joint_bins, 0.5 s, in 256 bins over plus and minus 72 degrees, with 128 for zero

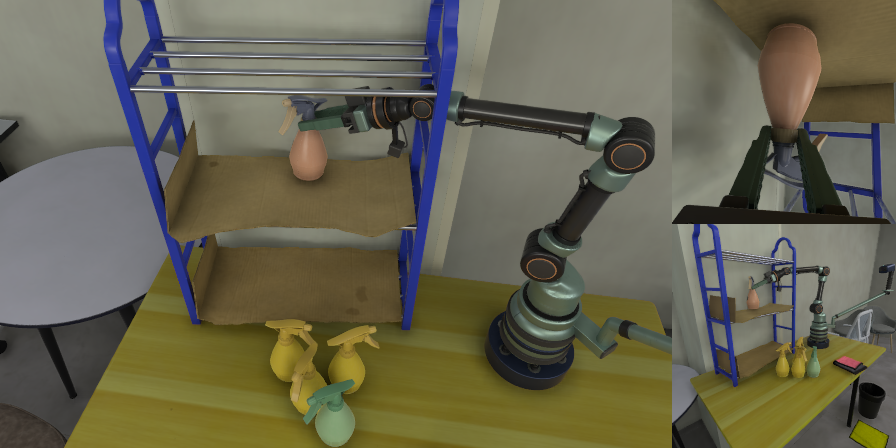R joints 56 -16 112 18 3, 284 -422 453, 51 -76 -39, 84 54 4, 29. Camera 677 314 982, -38 -62 -69, -85 52 0

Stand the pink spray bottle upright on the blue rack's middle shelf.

128 129 128 129 124 173
